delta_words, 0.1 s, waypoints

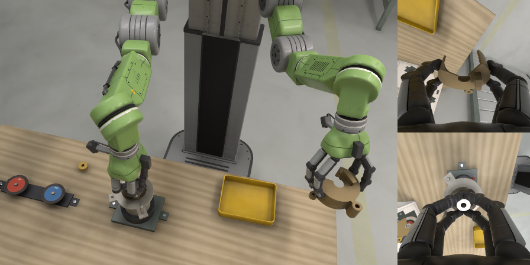R -133 720 409, 0 100 1, 27 -1 96, 2, tips 19 -9 145, 18 9 146, -18 7 146, -18 -8 146. L 335 663 386, 6 93 -37, 98 1 20, 80, tips 19 49 147, 18 -47 147, -18 -47 146, -18 49 147. Base. Camera 859, 3 78 62, 100 -3 0

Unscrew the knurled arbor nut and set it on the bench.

R left 1 away 1 ccw 42 close 2t500503498i500495498m500496498r500506497 L up 1 away 1 tipaway 0 close 15t499469495i504551486m504550486r504447485 B500501500
